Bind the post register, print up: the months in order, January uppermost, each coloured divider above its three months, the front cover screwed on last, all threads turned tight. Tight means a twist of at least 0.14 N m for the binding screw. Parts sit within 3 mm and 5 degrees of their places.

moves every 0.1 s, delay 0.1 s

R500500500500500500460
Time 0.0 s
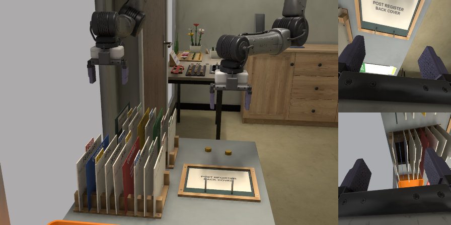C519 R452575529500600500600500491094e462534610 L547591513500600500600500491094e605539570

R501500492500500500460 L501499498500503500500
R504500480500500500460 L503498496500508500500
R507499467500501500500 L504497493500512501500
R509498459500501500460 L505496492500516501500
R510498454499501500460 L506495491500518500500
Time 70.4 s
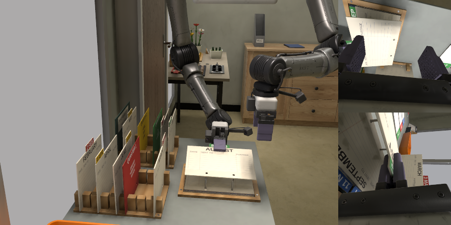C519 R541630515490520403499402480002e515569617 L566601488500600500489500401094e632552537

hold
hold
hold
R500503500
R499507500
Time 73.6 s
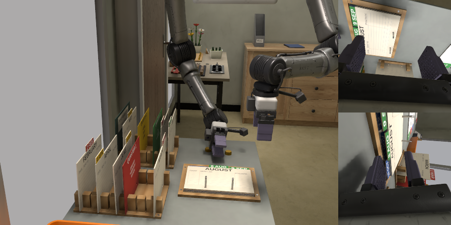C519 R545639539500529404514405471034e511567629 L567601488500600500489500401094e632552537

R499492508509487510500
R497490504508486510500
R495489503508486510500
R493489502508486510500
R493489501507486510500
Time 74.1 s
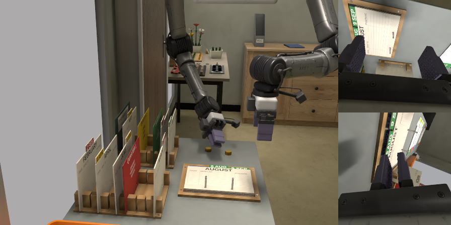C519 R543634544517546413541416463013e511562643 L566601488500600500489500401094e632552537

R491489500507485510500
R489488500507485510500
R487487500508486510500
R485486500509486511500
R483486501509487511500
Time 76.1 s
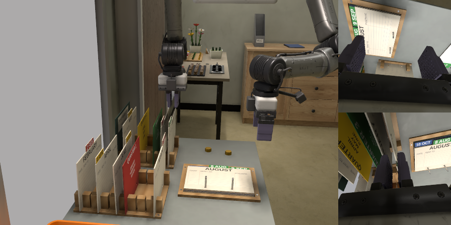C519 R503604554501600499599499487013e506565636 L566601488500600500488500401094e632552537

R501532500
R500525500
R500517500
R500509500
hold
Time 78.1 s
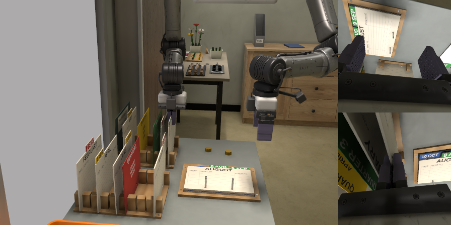C519 R503619554499600500599501488002e505565635 L566601488500600500489500401094e632552537

R500474499494500500500
R500462498490500501500
R501457496487501500500
R504460492484502498500
R506467489482503496500
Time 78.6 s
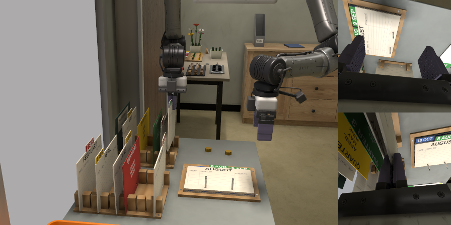C519 R503603553499599485599499488002e505563641 L567601488500600500489500401094e632552537

R508474487482504494500
R510480485483505493500
R511486483483505492500
R513491482484505490500
R514496482485505489500
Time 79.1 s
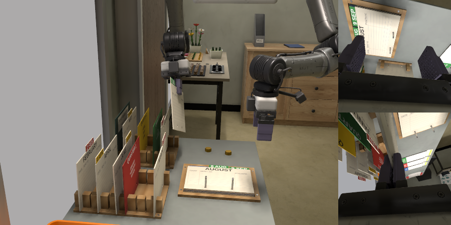C519 R508589545507589454597483483002e510559647 L567601488500600500489500401094e632552537

R515501481485505489500
R515506481486505488500
R516509482487506487500
R516512482487506487500
R517515484488507487500
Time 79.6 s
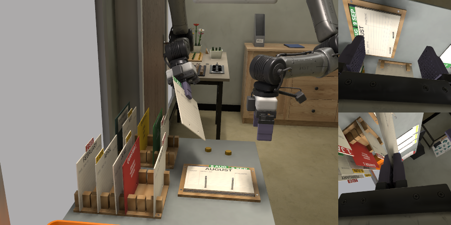C519 R516590535519570431588457481002e514558648 L566601488500600500489500401094e632552537

R516517485488507486500
R517518486489508486500
R516520486490508486500
R517521487491509486500
R515522488492510486500
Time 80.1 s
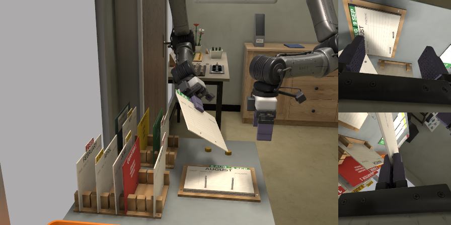C519 R525600527523548415571432481002e515559645 L567601488500600500488500401094e632552537

R515522489493510486500
R514522490494511486500
R513523491495511486500
R513523492495512486500
R511522492496512486500
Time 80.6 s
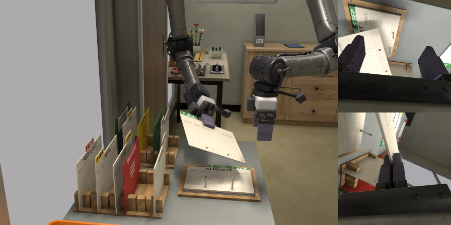C519 R533612521515531406546414479002e511564637 L567601488500600500488500401094e632552537

R511521493496512486500
R510520494496512486500
R509519495497513486500
R508517495498512487500
R508515496498510489500
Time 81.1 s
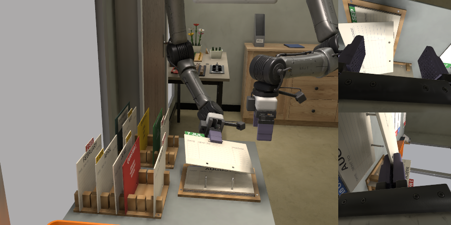C519 R538624517499522402516404478002e512568624 L566601488500600500489500401094e632552537

R506513497498508491500
R504511498498506493500
R503507499499504496500
hold
hold
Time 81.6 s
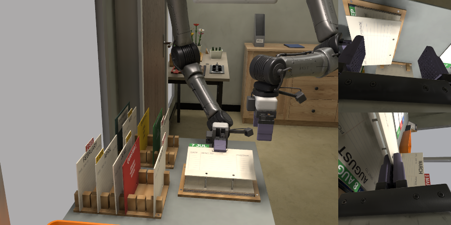C519 R542630516488519403498402481002e516569615 L567601488500600500489500401094e632552537

hold
R499503500
R499507500
R499509500
R500511500
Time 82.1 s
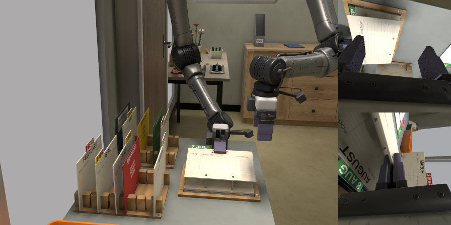C519 R541632516488520403498402481002e516569614 L567601488500600500489500401094e632552537

R500513500
R500514500
R500513500
R500510500
R500505500
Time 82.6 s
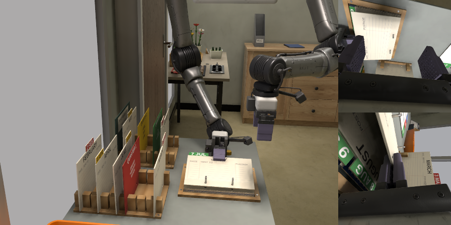C519 R541639516488519403498402481002e516570607 L567601488500600500489500401094e632552537

hold
R500500500
hold
R500500500500501500515
hold
hold
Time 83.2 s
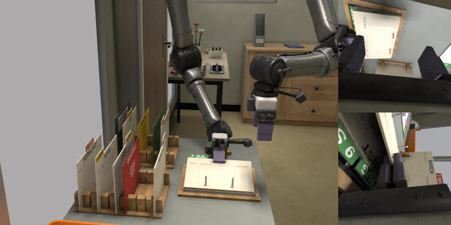C519 R541640516488520403498402480002e517570606 L566601488500600500489500401094e632552537

hold
hold
hold
R500500501500500500514
R501500507
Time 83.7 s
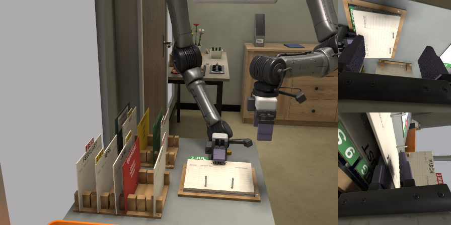C519 R541640516487520403498402480017e517570606 L567601488500600500489500401094e632552537

R503500515
R504500524
R504499529500499501500
R503499528503494505500
R503499524506490510482
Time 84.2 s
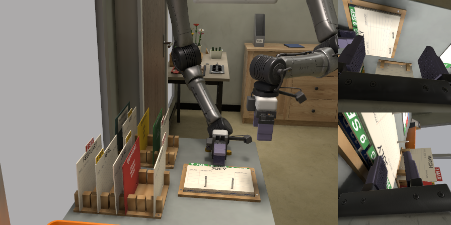C519 R543640525488520403498402480031e516569613 L567601488500600500489500401094e632552537

R501499520507489513500
R500498516508488513500
R498497514509488513500
R496496512509488512500
R495495510509488512500
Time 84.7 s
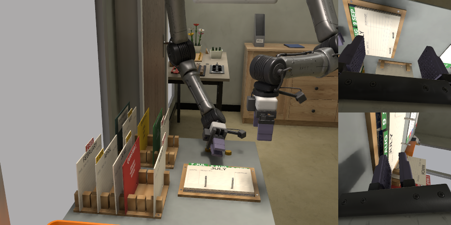C519 R543639536502532405525408469013e512567629 L567601488500600500489500401094e632552537

R493493508508488512500
R491492507508488512500
R490492506508487511500
R488491505508486511500
R486490505508486511500
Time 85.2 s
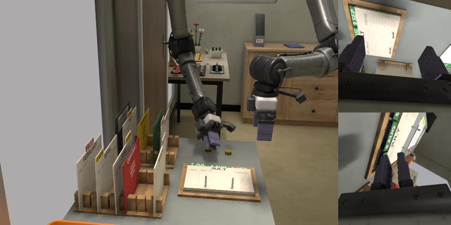C519 R539635540514549414552422465013e513562641 L567601488500600500488500401094e632552537

R485488505508487510500
R484487504508487510500
R481485504509487511500e511495507
R480483504510487511500e510496505
R480481505511488510500
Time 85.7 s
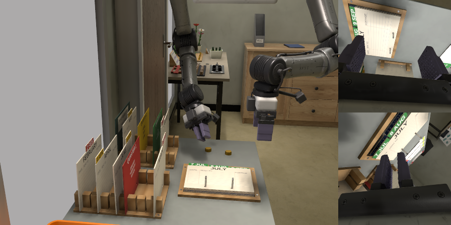C519 R530628543523565428575441471013e518558647 L566601488500600500488500401094e632552537

R478479505512490510500
R476477506513491510500
R476476507514491510500
R473475509515492510500
R472475510515493510500
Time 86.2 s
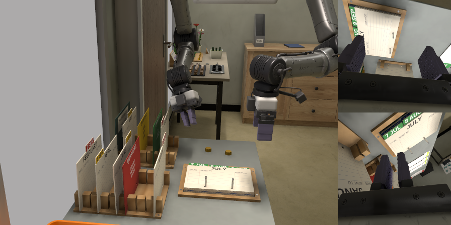C519 R518616546521584450590463476013e518558648 L567601488500600500489500401094e632552537

R471476510515493509500
R469479510516493508500
R467484510517493508500
R466489510517493509500
R469493510516493509500
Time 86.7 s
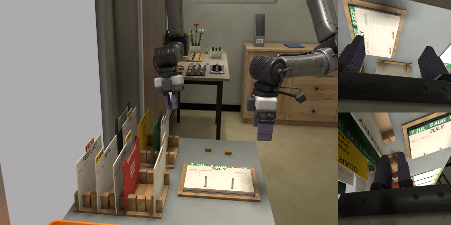C519 R501604552510597479597486481013e507562643 L566601488500600500489500401094e632552537

R474499509515494508500
R485516505510496504500
R495531501
R501535501
R501529501
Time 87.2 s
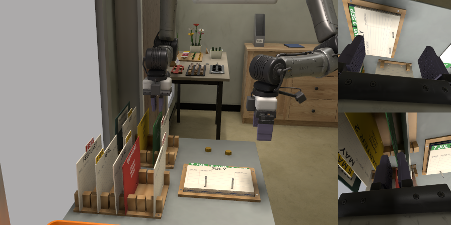C519 R490609555500600500599500488013e496565637 L566601488500600500488500401094e632552537

R500520500
R500513499
hold
R500502500
R500500500
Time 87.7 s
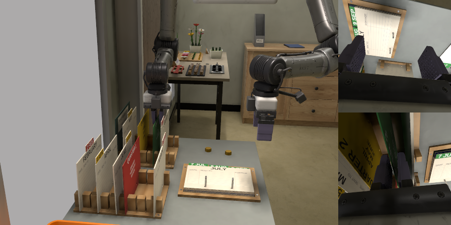C519 R490619555500600500599500488013e497565636 L567601488500600500489500401094e632552537

hold
R500500500500500500487
R500500500
hold
hold
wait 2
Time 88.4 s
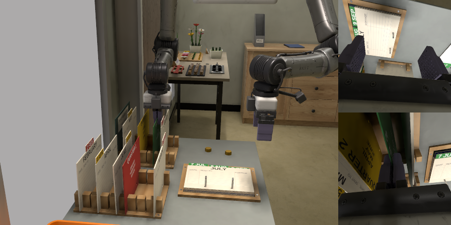C519 R490619556500600500599500488001e497565637 L566601488500600500488500401094e632552537

hold
R501498500
R501495500499500500500
R501489499498500500500
R501480499496500500500e504497506
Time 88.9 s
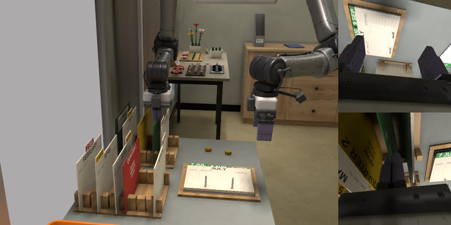C519 R490618556499600499599501488001e497565637 L566601488500600500489500401094e632552537

R501467498492500500500
R500458497489500500500
R497454492488501498500
R493454485487501496500
R490456473486501496500
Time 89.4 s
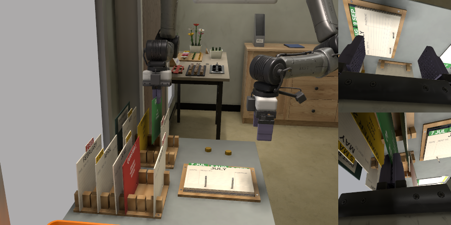C519 R489597553500598482599497487001e498562642 L567601488500600501489501401094e632552537

R487459464485502496500
R487464458485502496500
R487468456485503497500
R490471457485504498500
R493474461485504499500
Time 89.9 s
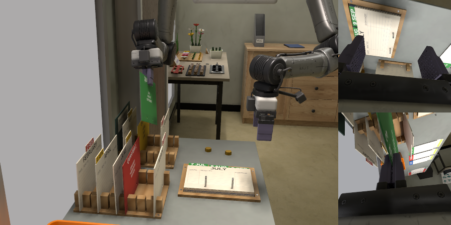C519 R482577532505589455598487486001e493567629 L566601488500600500489500401094e632552537

R500478468485504498500e510506479
R506482474485504497500e518504488
R513489481485505495500
R517495486484505493500
R521502489483504492500
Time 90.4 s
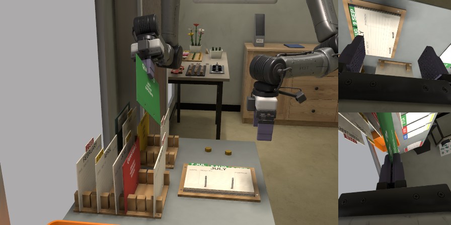C519 R485568517506573432595476483001e499570619 L566601488500600500489500401094e632552537

R523509490483503491500
R524516491484503491500
R524521493484503490500
R525526496484504489500
R525529498486505488500
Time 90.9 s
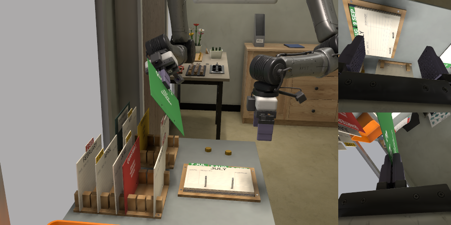C519 R498575512512547412588455487001e513566629 L567601488500600500489500401094e632552537

R526532499488506487500
R526534499490507486500
R526536500492509485500
R527536501494510484500
R528536502495510484500
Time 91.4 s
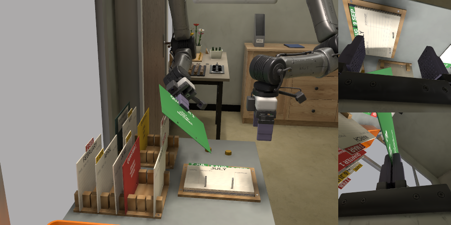C519 R512593512508526404571431487001e515564636 L566601488500600500488500401094e632552537

R527536502497509484500
R526535502498509484500
R526533502498509483500
R525532503498508483500
R523530504498508483500
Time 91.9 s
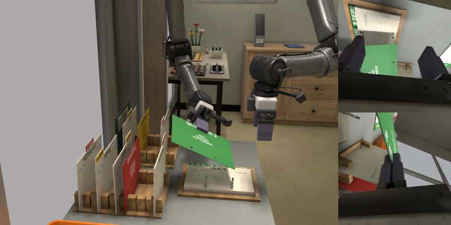C519 R527612513497520402543412481001e510567630 L567601488500600500489500401094e632552537

R522527504498508483500
R522524503498507482500
R519522503498506483500
R515519503498506485500
R512516503499505488500
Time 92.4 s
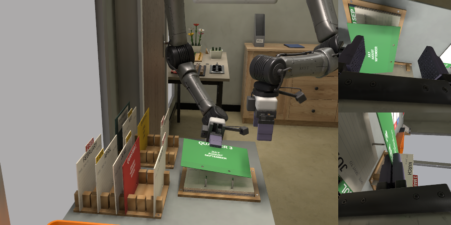C519 R538626515490518402510402481001e510569619 L567601488500600500489500401094e632552537

R510512502500503490500
R505507501
hold
R500500500500500500500
hold
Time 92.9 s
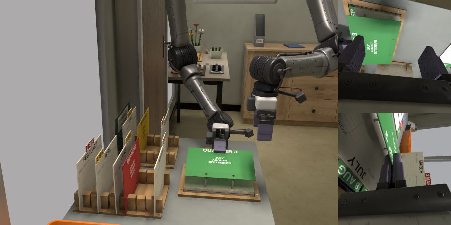C519 R541631516488519403498402481001e513570614 L566601488500600500488500401094e632552537

R500500500
R499503500
R499507500
R499509500
R499510500
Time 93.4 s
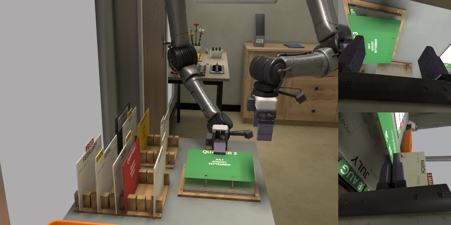C519 R541633516488519403498402481001e513570613 L567601488500600500489500401094e632552537

R500513500
R500514500
R500512500
R500509500
R500505500
